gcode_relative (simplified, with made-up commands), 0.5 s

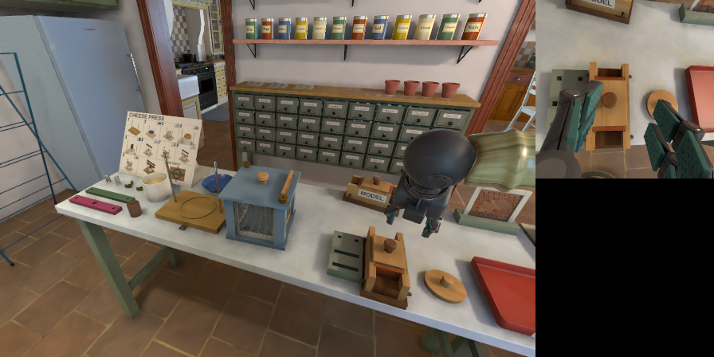R 595 -262 229, 46 -26 -85, -49 -87 0, 60. Base. Camera 140 9 581, 86 10 -51, 11 -99 0

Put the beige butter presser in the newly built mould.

M2
